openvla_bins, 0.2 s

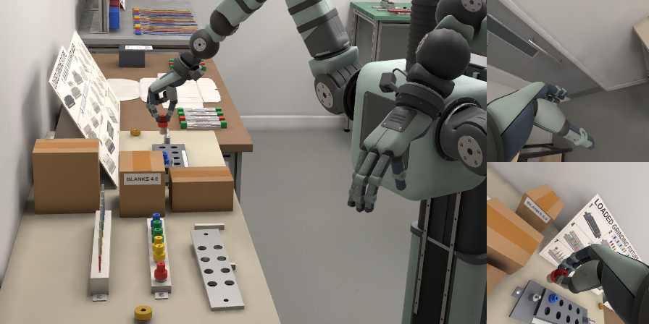R -193 -108 1925, -3 94 33, -99 -6 8, 8, tips 12 27 105, 20 47 106, 5 48 105, -9 36 48. L 181 40 1083, -4 94 33, 72 -21 66, 81, tips 13 10 103, 18 -89 104, 3 -89 105, -11 -90 102. Base. Camera 718, 4 -94 -33

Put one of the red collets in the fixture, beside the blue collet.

126 129 165 127 139 132 0 128 128 128 128 128 128 128 128 128 128 128 128 128 128 128 128 128 128 255 128 128 128 128 128 128 128 128 128 128 128 128 128 128 128
